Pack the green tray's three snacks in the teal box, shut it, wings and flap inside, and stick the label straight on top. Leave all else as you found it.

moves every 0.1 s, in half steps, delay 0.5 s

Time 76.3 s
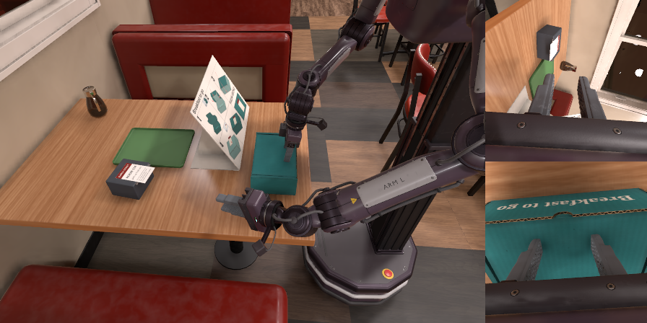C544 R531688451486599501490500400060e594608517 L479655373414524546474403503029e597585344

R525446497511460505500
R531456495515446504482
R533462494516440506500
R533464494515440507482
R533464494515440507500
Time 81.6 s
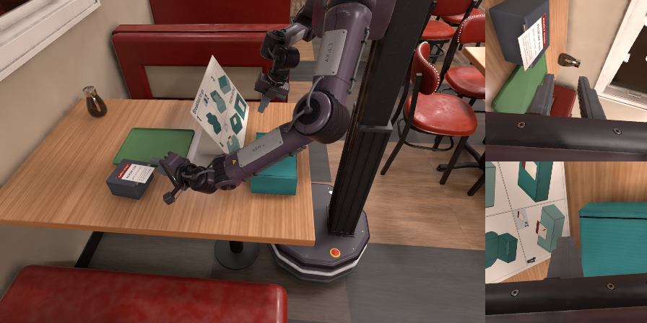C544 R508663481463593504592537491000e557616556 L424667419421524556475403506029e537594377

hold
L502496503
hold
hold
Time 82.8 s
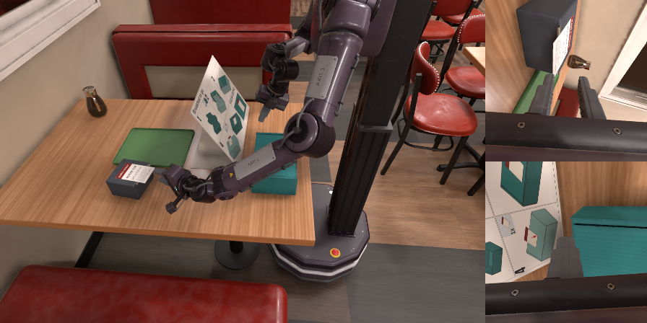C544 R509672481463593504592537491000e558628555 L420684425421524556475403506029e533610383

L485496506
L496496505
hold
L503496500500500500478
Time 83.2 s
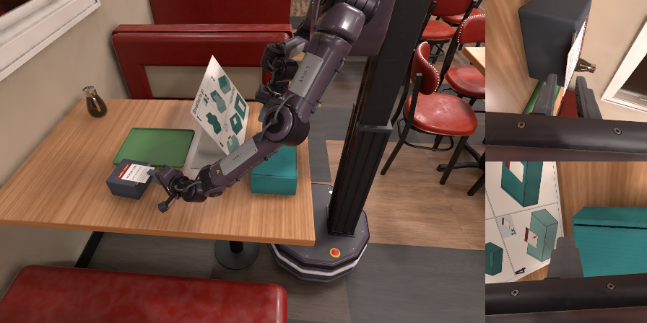C544 R508672481463593504592537491000e558628555 L410690432421524556475403506023e520615400

hold
hold
hold
hold
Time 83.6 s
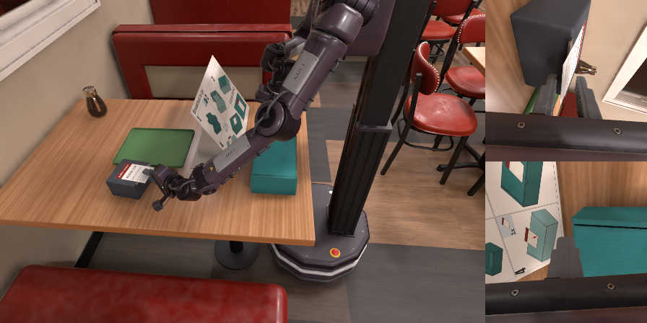C544 R508672481463593504592537491000e558628555 L408690433421524556475403507023e518614403

hold
hold
hold
L512492499
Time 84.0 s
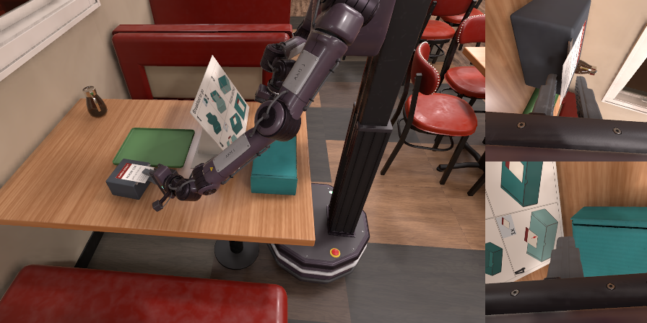C544 R508672481463593504592537491000e558628555 L408690432421525556475403507017e517614403

L520478498
L531458492
L540444491
L545442490
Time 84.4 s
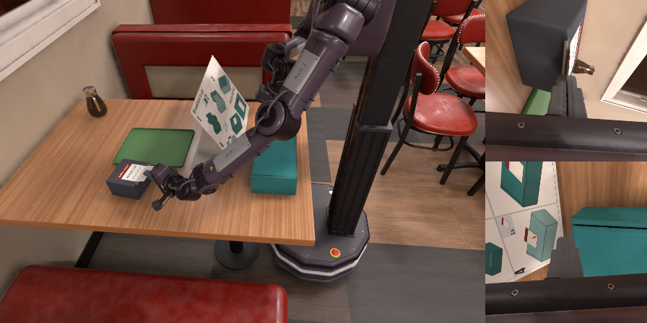C544 R509672481463593504592537491000e558628555 L408689433421523556476403506000e517614403

L549444493
L567452497501500502500
L590462503501498502500
L607474505
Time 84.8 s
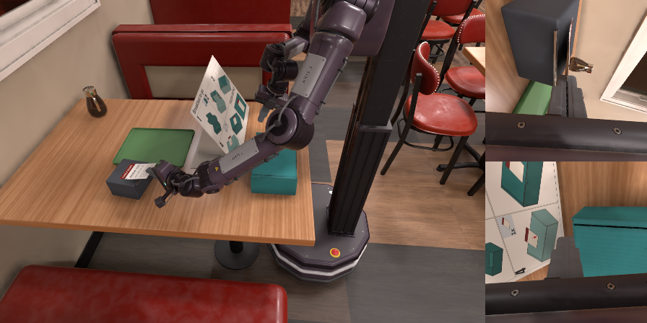C544 R508672481463593504592537491000e558628555 L413682431421525556475403507000e527611388

L609482506501498502500
L608488507501496502500
L606490508
L609492509501498502500
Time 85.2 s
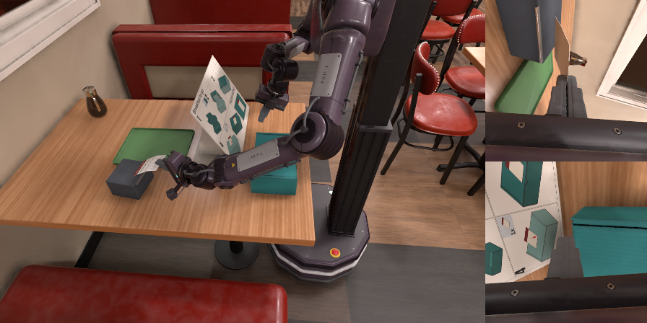C544 R508672481463593504592537491000e558628555 L425673430420525555475404507000e536606378

L609492509500498503500
L609494509500496503500
L609496509501496502500e528476488
L610496510500494500500e527482493
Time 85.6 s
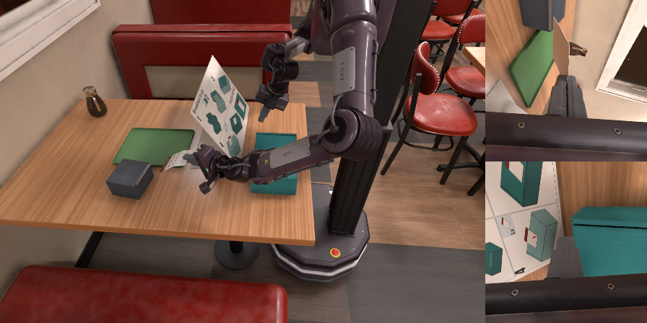C544 R509672481463593504592537491000e558628555 L449669431419525553474403506000e550598368

L609496511500492500500e533492499
L605500521501492502500
L604506532501492502500
L598510546498494501500
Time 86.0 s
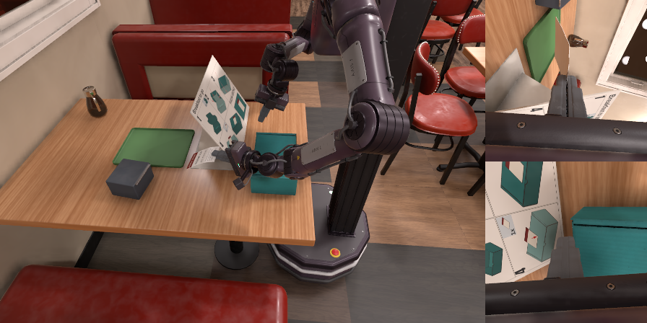C544 R508672481463593504592537491000e558628555 L475667432418524551475403505000e560589362

L594512556
L590512561
L590514561500498500500
L588516563
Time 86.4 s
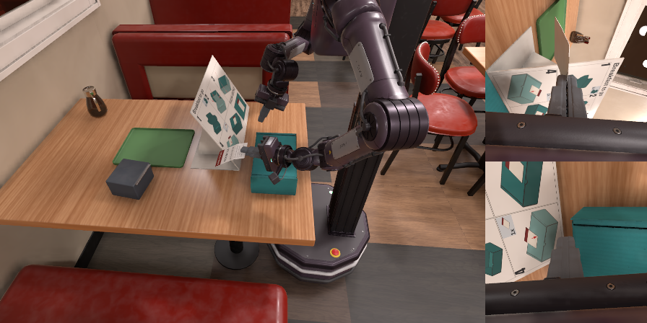C544 R508672481463593504592537491000e558628555 L495667435415525547474403504000e565588362

L583514559501498502500
L551508537
L518502515
hold
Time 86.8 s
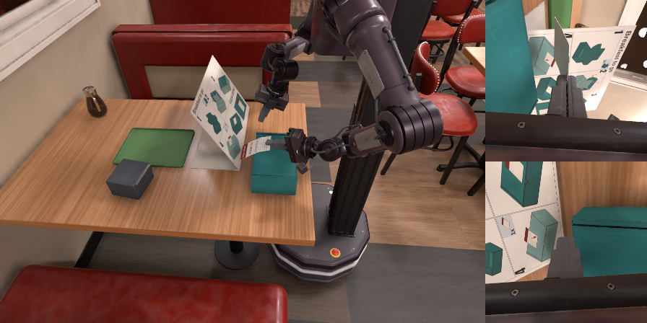C544 R508672481463593504592537491000e558628555 L518670449414525544474403504000e580596370

hold
hold
hold
L501500502
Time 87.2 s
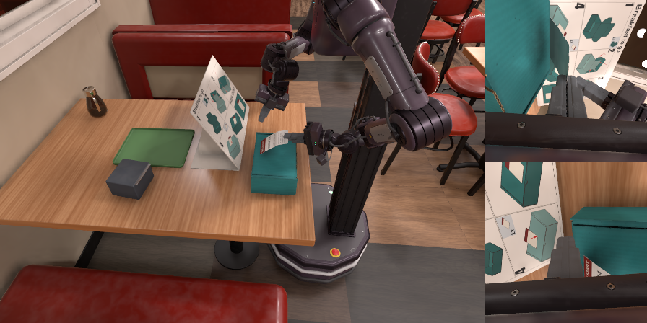C544 R509672481463593504592537491000e558628555 L529672457413524543475403503000e587600376

hold
hold
hold
R502506472 L504518502
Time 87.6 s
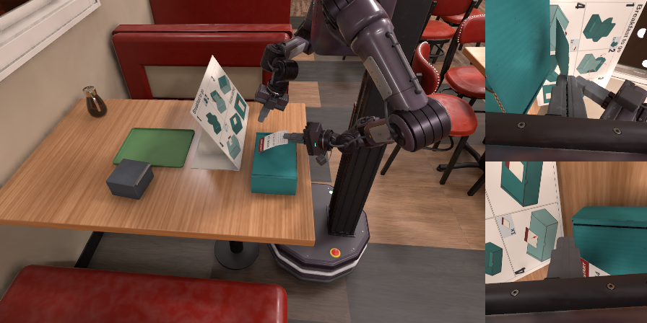C544 R508672481463593504592537491000e558628555 L529672457413524544475403503000e587600376

R503512442 L506534501500500497500
R502514430 L507534500
R503516432 L507530500500500500500
R504520436 L507526500
R502526444 L508522501
